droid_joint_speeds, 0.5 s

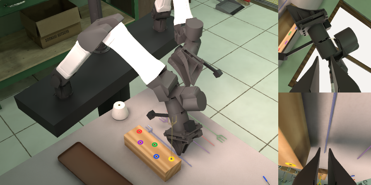R joints 12 39 89 24 106 17, 550 -231 29, 50 -18 -85, 18 98 -10, 15. L joints 36 28 117 -50 58 -55, 482 -87 181, 36 -93 -7, 59 16 79, 22. Camera 892 -798 874, -50 55 -67, 76 65 -3

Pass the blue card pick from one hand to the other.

[0.01, 0.05, 0.03, -0.06, 0.02, 0.00, 0.80, 0.00, 0.00, 0.00, 0.00, 0.00, 0.00, 0.70]
